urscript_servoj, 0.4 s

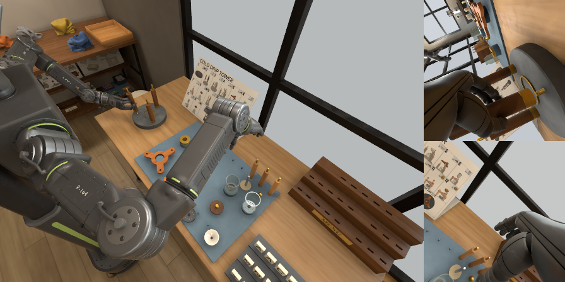R joints 130 80 -117 97 -93 66 -162, 519 -442 335, 0 0 -100, 100 0 0, 81, tips 13 -10 103, 18 89 104, 3 90 105, -11 90 102, -24 88 86. L joints 69 79 -122 127 -81 -30 64, 419 212 107, 93 -3 -36, 2 100 -4, 19, tips 12 -23 104, 20 -55 106, 5 -54 105, -9 -36 47, -18 -35 43. Torso joints 751. Base. Camera 169 -658 820, 44 44 -78, 74 -67 3
servoj([2.2612, 1.3964, -2.0371, 1.7003, -1.6213, 1.1521, -2.8288]) # right
rq_move(0) # right
set_thumb([0.013, -0.010, 0.103]) # right
set_index([0.018, 0.089, 0.104]) # right
set_middle([0.003, 0.090, 0.105]) # right
set_ring([-0.011, 0.090, 0.102]) # right
set_little([-0.024, 0.088, 0.086]) # right
servoj([1.1980, 1.3761, -2.1313, 2.2252, -1.4056, -0.5239, 1.1104]) # left
rq_move(195) # left
set_thumb([0.012, -0.023, 0.104]) # left
set_index([0.020, -0.055, 0.106]) # left
set_middle([0.005, -0.054, 0.105]) # left
set_ring([-0.009, -0.036, 0.047]) # left
set_little([-0.018, -0.035, 0.043]) # left
set_torso([0.751])
set_base([0.000, 0.000, 0.0000])

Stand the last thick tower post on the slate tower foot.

servoj([1.1777, 1.3533, -2.1337, 2.1976, -1.4298, -0.5440, 1.1398]) # left
rq_move(241) # left
set_thumb([0.013, -0.037, 0.100]) # left
set_index([0.018, -0.046, 0.103]) # left
set_middle([0.005, -0.049, 0.102]) # left
set_ring([-0.009, -0.035, 0.047]) # left
set_little([-0.018, -0.034, 0.043]) # left
set_base([0.000, 0.000, -0.0001])
